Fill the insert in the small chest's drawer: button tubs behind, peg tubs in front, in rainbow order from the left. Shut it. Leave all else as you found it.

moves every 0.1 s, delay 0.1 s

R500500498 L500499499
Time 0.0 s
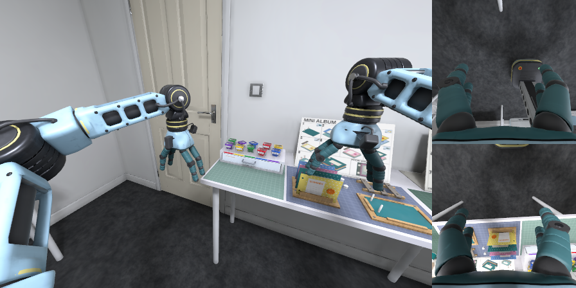C522 R578552328500600500412500547112t519434631i519566631m481566631r481434631e570524256 L473564355500600500588500453112t519566631i519434631m481434631r481566631e416528307 E527522

R500498498 L500498499
R500495498e500496501 L500494498e501494501
R500488498e501489500 L501487498e501488501
R500481497e501480500 L501480498e501480501
R501474497e498478502 L501473498e502475501
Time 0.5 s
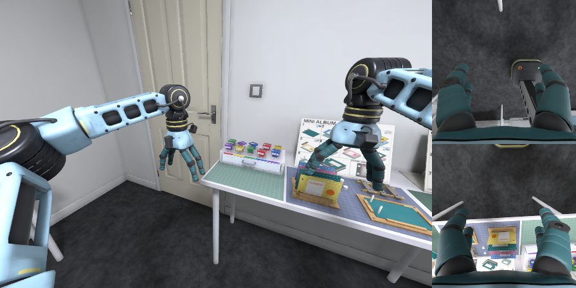C522 R578552328500600500412500547112t519434631i519566631m481566631r481434631e570525257 L473564355500600500588500453112t519566631i519434631m481434631r481566631e416529307 E527522

R501468497e494479505 L500467499e503471500
R501467498e493479507 L500466499e503470500
R500467498e494479507 L500466499e503469500
R500469498e496476504 L500468498e502470501
R500469498e498474502 L501469498e502470501
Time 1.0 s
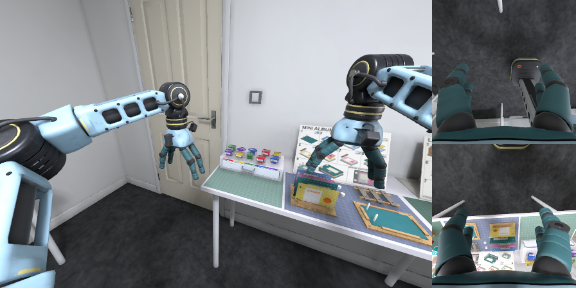C522 R578550328500600500412500547112t519434631i519566631m481566631r481434631e568525258 L473562355500600500588500453112t519566631i519434631m481434631r481566631e416527307 E527522

R500470497e500471501 L501469498e501470501
R500470497e500471501 L501470498e501470501
R500470497e500471501 L500469499e501470501
R500470497e500472501 L500469499e501470501
R500471497e500472501 L500469499e502470501
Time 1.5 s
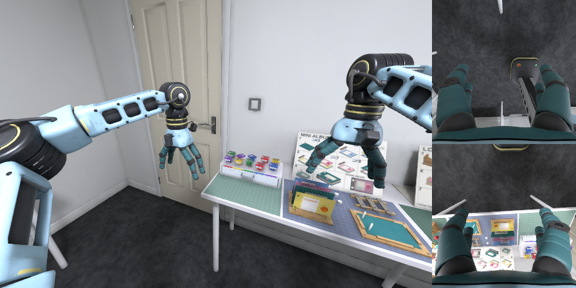C522 R578550328500600500412500547112t519434631i519566631m481566631r481434631e568525258 L473562355500600500588500453112t519566631i519434631m481434631r481566631e416527307 E527522

R501471497e499473501 L501470498e502471501
R501472497e500473501 L501471498e501471501
R501471498e499474502 L501471498e501471501
R500471498e499472501 L500470498e501470501
R500470497e499472502 L500469498e501469501
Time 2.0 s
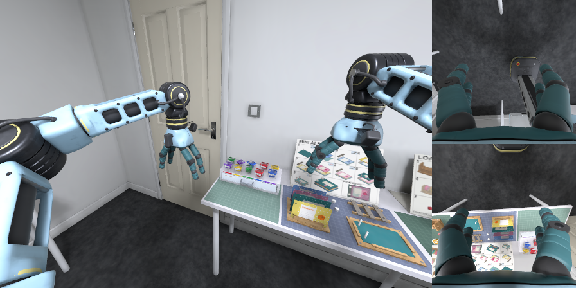C522 R578550328500600500412500547112t519434631i519566631m481566631r481434631e568525258 L473562355500600500588500453112t519566631i519434631m481434631r481566631e416527307 E527522

R500470497e499472501 L500469498e502470501
R500473497e503469498 L500472498e501471501
R500478497e507467495 L501477498e500473501
R501485497e506475496 L501485499e500480501
hold
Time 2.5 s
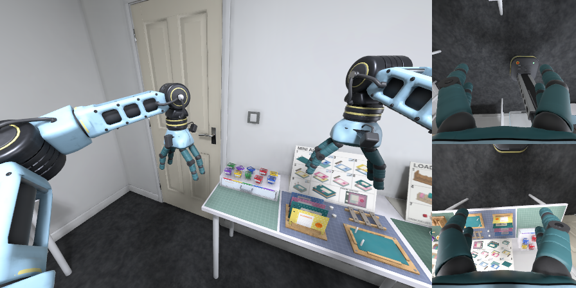C522 R578552328500600500412500547112t519434631i519566631m481566631r481434631e570524257 L473564355500600500588500453112t519566631i519434631m481434631r481566631e416528307 E527522

L500496499
hold
hold
hold
R502500485 L501499497t500497500i500504500m500504500r500496500
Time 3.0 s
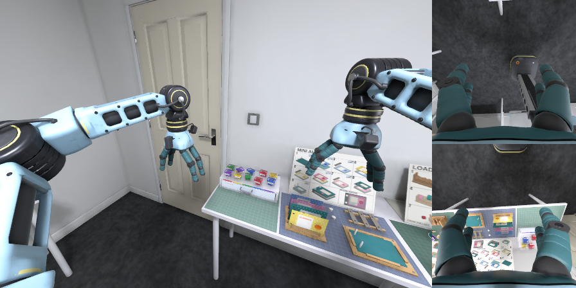C522 R578552328500600500412500547112t519434631i519566631m481566631r481434631e570524256 L473564355500600500588500453112t519566631i519434631m481434631r481566631e416528307 E527522

R503500470e533473464 L501500497t500488500i500512500m500512500r500488500
R506499448 L502502497t500488500i500512500m500512500r500488500
R507498429 L502502496t500489500i500511500m500511500r500489500
R508498417e554475421 L503503496t500489500i500511500m500511500r500489500
R507499411e552488420 L502503496t500489500i500511500m500511500r500489500
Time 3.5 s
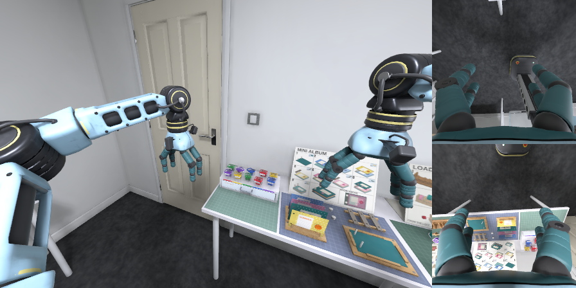C522 R580552310501600501412500547112t519434631i519566631m481566631r481434631e586511234 L474565354500600500588500453087t519551631i519448631m481448631r481552631e416528307 E527522

R508499410e551503424 L502504497t500489500i500511500m500511500r500489500
R508499412e547516429 L502504498t500489500i500511500m500511500r500489500
R508499419e541523438 L501504498t500489500i500511500m500511500r500489500
R507500429 L501503498t500489500i500511500m500511500r500489500
R506500444 L501502498t500488500i500512500m500512500r500488500
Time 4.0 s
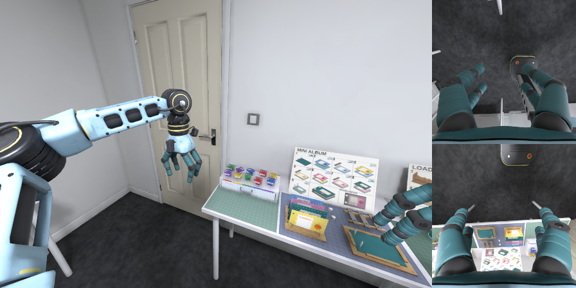C522 R582552280500600502412499547112t519434631i519566631m481566631r481434631e601513210 L474566354500600500588500453057t519535631i519462631m481462631r481538631e415528308 E527522

R504500459 L500502498t500488500i500512500m500512500r500488500
R503499475 Lt500494500i500512500m500512500r500488500
Lt500494500i500506500m500506500r500494500
Lt500499499i500503499m500503499r500497499
Lt500492498i500508497m500508497r500492497
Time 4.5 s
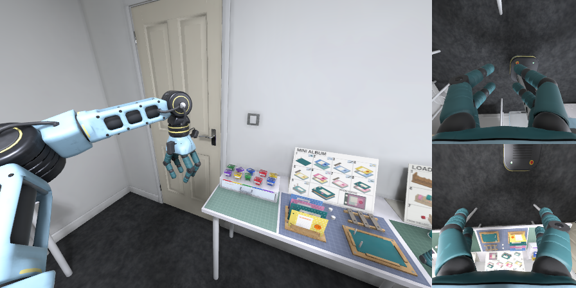C522 R583552268500600501412500547112t519434631i519566631m481566631r481434631e607519198 L474567354500600500588500453030t519523631i519477632m481477632r481523632e415529308 E527522

L500499499t500499499i500502499m500502499r500498499
Lt500495499i500509498m500509498r500491498
Lt500492498i500514496m500514496r500486496
Lt500502501i500499501m500499501r500501501
R499499498 L500499498
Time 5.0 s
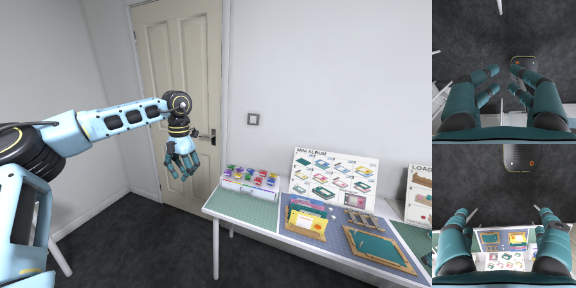C522 R583552267500600500412500547112t519434631i519566631m481566631r481434631e607519198 L474567354500600500588500453010t519514629i519488628m481488628r481512628e415529308 E527522

Lt500506502i500491503m500491503r500509503
hold
hold
L499499498
R500500498
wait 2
L501500498
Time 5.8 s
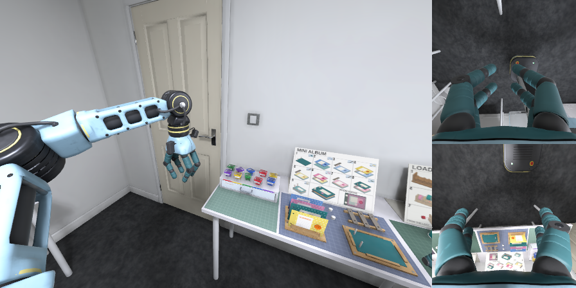C522 R583552267500600500412500547112t519434631i519566631m481566631r481434631e607519198 L474567354500600500588500453025t519521631i519480631m481480631r481520631e415529308 E527522

L506503496498500497500
L516510491495500492500
L529518485490499486500e500507504
L542524476485497479500e499510505
L555526468479494472500e498514507
L566524460472489465500e496519508
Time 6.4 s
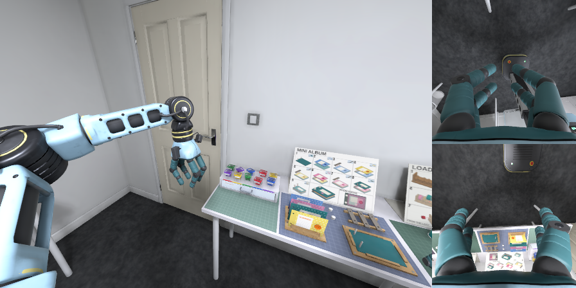C522 R583552267500600500412500547112t519434631i519566631m481566631r481434631e607519198 L482572350511599492588486454025t519520631i519480631m481480631r481521631e415530309 E527522

L573518456465482460500e494523508
L577508457457473458500e493527508
L576497465449464458500e491531507
L570490481440454462500e490533506
L559492504432445468500e488535504
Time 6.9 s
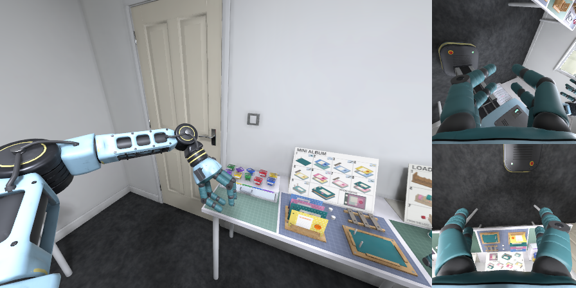C522 R583552267500600500412500547112t519434631i519566631m481566631r481434631e607519198 L511578333561569460573432495025t519520631i519479631m481479631r481521631e414538312 E527522

L544503529425437476500e488534502
L528516551427432485500e489530500
L515524565436432494500e491522499
L502531567447435503500e496512500
L489539559455439512500e500505501
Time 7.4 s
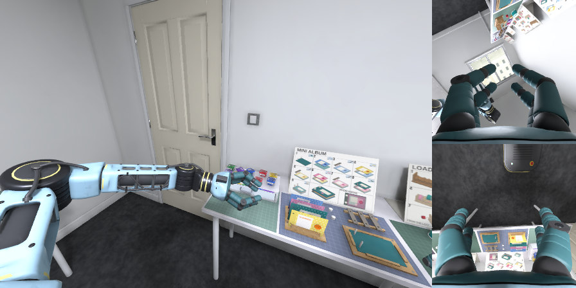C522 R583552267500600500412500547112t519434631i519566631m481566631r481434631e607519197 L531577344598516492513461591025t519520631i519479631m481479631r481521631e410550313 E527522

L476550543458444520500e503501502
L465558523459450525500e503501502
L456562503460456529500e502500502
L450562485462462532500e504499503
L447558469464468533500e507498504
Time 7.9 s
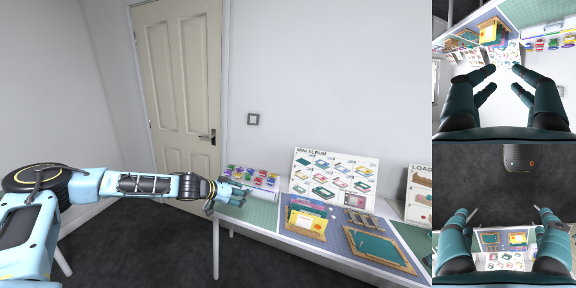C522 R583552267500600500412500547112t519434631i519566631m481566631r481434631e607519198 L522596362576549543446509584025t519520631i519479631m481479631r481521631e410551314 E527522

L447549459467474533500e507498504
L449539453470480532500
L453529453474485529500
L459519457478489525500
L467512465482492521500
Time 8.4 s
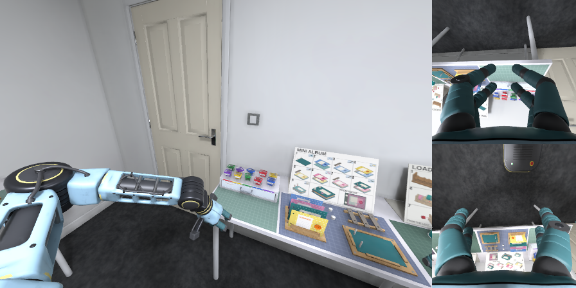C522 R583552267500600500412500547112t519434631i519566631m481566631r481434631e607519198 L502616348531589533417509554025t519520631i519479631m481479631r481521631e411551314 E527522

L476506474487495515500
L485503484492497510500
hold
hold
hold
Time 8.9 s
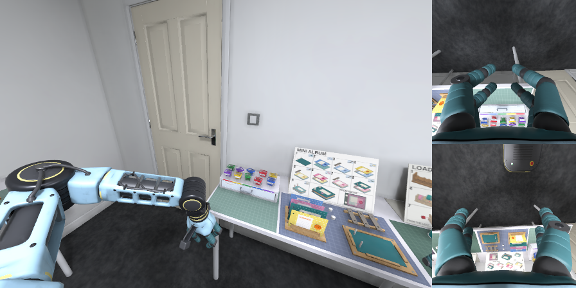C522 R583552267500600500412500547112t519434631i519566631m481566631r481434631e607519198 L492620338511598519412501547025t519520631i519479631m481479631r481521631e412550315 E527522

hold
E500502
E500519
E500548
E500579
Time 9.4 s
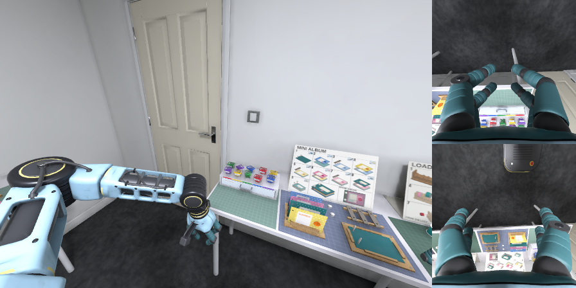C524 R583551267500600500412500547112t519434631i519566631m481566631r481434631e607518198 L492619338510598518412500547025t519520631i519479631m481479631r481521631e412549315 E527524

E499599
E499598
E499575
hold
hold
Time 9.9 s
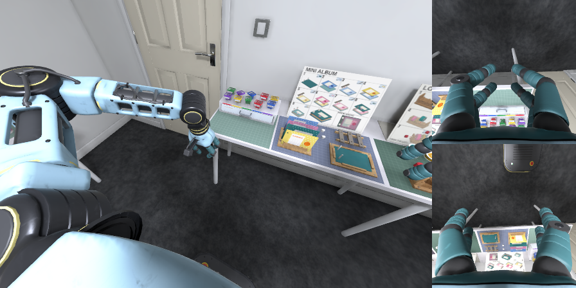C550 R583542272500600500412500547112t519434631i519566631m481566631r481434631e607509202 L491609343510598518412500547025t519520631i519479631m481479631r481521631e412539319 E527550

hold
hold
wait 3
B501500500
B506499500
B513498501
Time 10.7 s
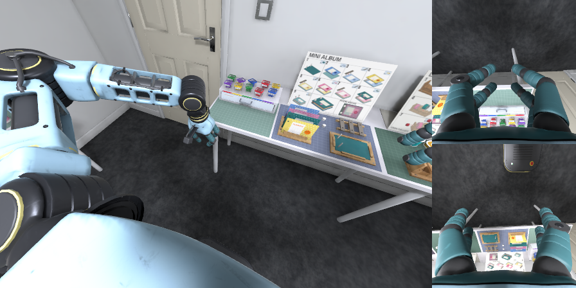C552 R583541272500600500412500547112t519434631i519566631m481566631r481434631e607508203 L491608343510598518411500547025t519520631i519479631m481479631r481521631e412538320 E527552

R501500501 B520498502
B527497502
B533496502
B539495503
B544495504
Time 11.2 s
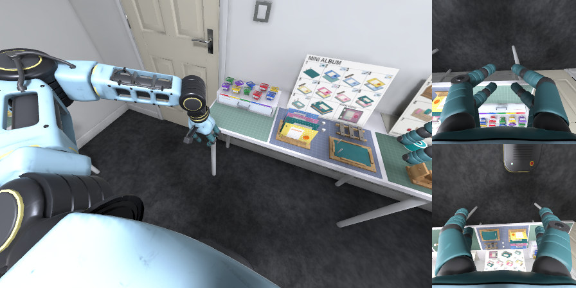C552 R583541273500600500412500547112t519434631i519566631m481566631r481434631e609508206 L491609343510598518411500547025t519520631i519479631m481479631r481521631e414538322 E527552

B549494504
B553494504
B557494504
B560493504
B562493505
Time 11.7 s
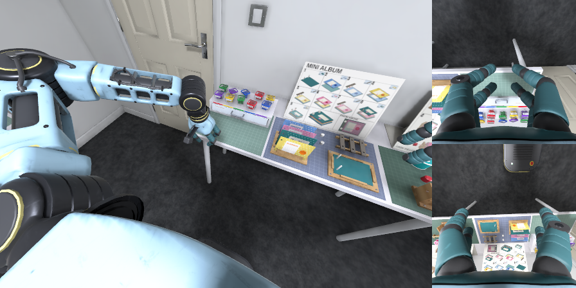C552 R583541273500600500412500547112t519434631i519566631m481566631r481434631e607508204 L491609344510598518411500547025t519520631i519479631m481479631r481521631e412538320 E527552

B562493505
B563493505
B562492504
B561493504
B559493505
